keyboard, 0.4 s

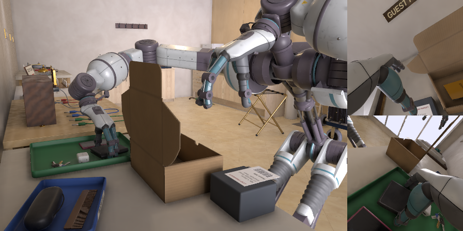R -252 365 1010, 0 100 -1, 64 -1 -76, 105, tips 22 -4 154, 30 120 155, 6 124 154. L 121 117 658, -11 99 -8, 80 14 59, 119, tips 22 14 152, 30 -130 154, 6 -130 154. Base. Camera 387, 0 23 97, 100 0 0

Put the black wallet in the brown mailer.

R> f1 z2 thumb -1 -1 -1 index 0 0 -1 middle 0 -2 1
